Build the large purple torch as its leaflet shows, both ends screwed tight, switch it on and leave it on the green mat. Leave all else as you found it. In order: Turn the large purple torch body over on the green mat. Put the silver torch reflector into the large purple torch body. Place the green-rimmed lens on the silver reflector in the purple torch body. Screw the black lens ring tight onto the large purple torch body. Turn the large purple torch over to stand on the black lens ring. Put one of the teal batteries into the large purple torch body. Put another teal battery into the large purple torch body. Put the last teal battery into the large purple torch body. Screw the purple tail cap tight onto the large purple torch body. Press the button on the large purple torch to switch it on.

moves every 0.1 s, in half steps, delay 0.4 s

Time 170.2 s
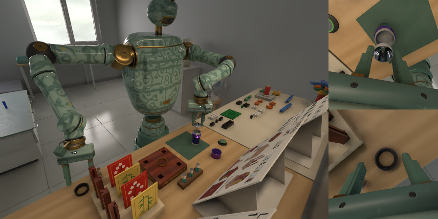C527 R430629347512592462404500472066e390524403 L551612418500600500400500507034e595545474

L500516500
L500516500
L500512502
L500508502
hold
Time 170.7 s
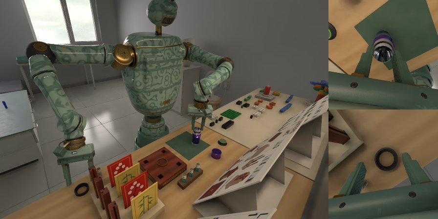C527 R430629347512592462404501472066e390524403 L551616414500600500400500507034e592547471

hold
hold
L500500500500500500515
L500500500500500500512
hold
hold
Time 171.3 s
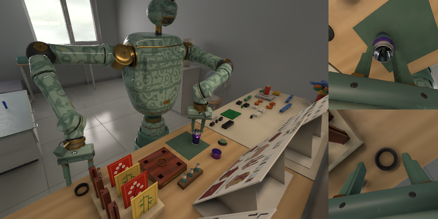C527 R430629347512592462404501472066e390524403 L551619414500600500400500507034e592549472

hold
hold
L506476502500494500500
L518456502500486500503
L546464502500478500500
L574486504500470500503
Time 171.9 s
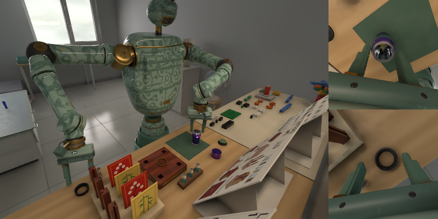C527 R430629347512592462404501472066e390524403 L551619414500600500400500507046e591549472

L590508506500468500500
L594526504502470500500
L588538503502470500500
L580546505500470500500
L558546503498474498500
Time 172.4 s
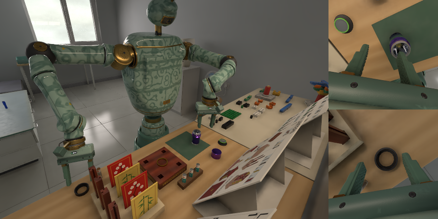C527 R430629347512592462404501472066e390524403 L564612415500600500401500487052e597545476

L534538503498478498504
L514520501500488500500
L502506500500498500497
hold
hold
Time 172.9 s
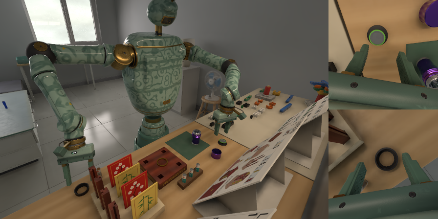C527 R430629347512592462404500472066e390524403 L584623416500600500408500461053e602551483

hold
hold
L508522497
L515544491500498500500
L510540495
L504526498
